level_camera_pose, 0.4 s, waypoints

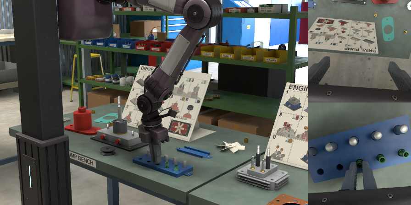R 3 539 1422, 10 99 8, 62 0 -78, 10. L -44 24 1961, 0 100 0, -74 0 68, 110. Base. Camera 574, 0 23 97, 100 1 0
R501635606510599508562500422010 L489506740500600500426500568110 B500500500

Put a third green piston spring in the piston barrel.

R500633606511599508562500421000
